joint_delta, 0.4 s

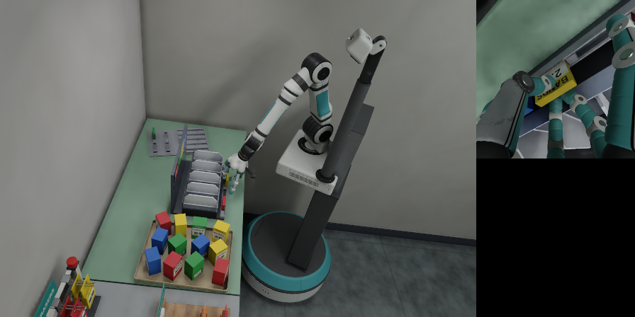R joints -51 14 138 -48 12 75, 363 318 63, 33 17 -93, 86 35 38, 11, tips 0 -14 147, 89 -29 145, 8 10 147, -8 11 146, -89 -29 145. Torso joints 683. Base. Camera -79 1442 1228, 26 -71 -65, -89 -44 13

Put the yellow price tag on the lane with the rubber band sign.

R499510498470496534497t500500499i501500500m500500500l499500500 B500500500
